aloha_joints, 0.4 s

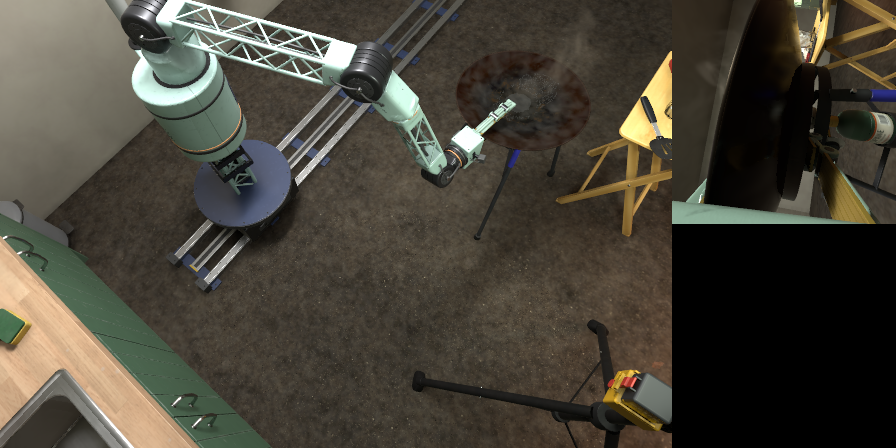R joints 58 90 64 -61 -81 -68, 845 -742 745, 100 4 6, 6 0 -100, 58. Torso joints 148. Base. Camera -125 -1192 1981, 18 37 -91, 78 -61 -10
[1.007, 1.572, 1.122, -1.068, -1.414, -1.186, 0.33, 0.148, 0.000, 0.000, 0.000]

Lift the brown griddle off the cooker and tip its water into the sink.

[1.001, 1.566, 1.144, -1.034, -1.419, -1.214, 0.01, 0.149, 0.000, 0.000, 0.000]
